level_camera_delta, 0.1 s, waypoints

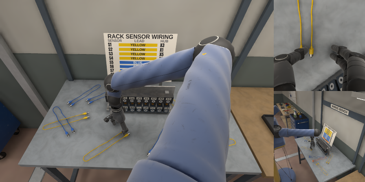R -110 824 521, 1 100 -1, -59 1 81, 72, tips 0 -47 176, 15 47 178, -15 47 178. Base. Camera 853, 0 70 72, 100 0 0

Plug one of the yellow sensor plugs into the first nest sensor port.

R500501500500500501499t500500500i500500500m500500500 B500500500
